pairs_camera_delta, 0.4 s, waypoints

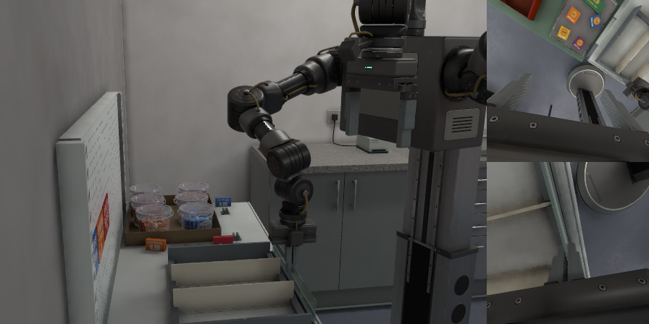R 121 267 1285, -1 97 23, 99 -3 17, 3. L 216 -46 826, -1 97 22, -47 -20 86, 110. Base. Camera 610, 1 -97 -22

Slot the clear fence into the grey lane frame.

R: position x=-1 y=+3 z=+2 rotation rx=-0.1 ry=+0.0 rz=+0.0 grip=-3 | L: position x=-1 y=+1 z=+0 | base forward=+0 left=+0 turn_left=+0.0
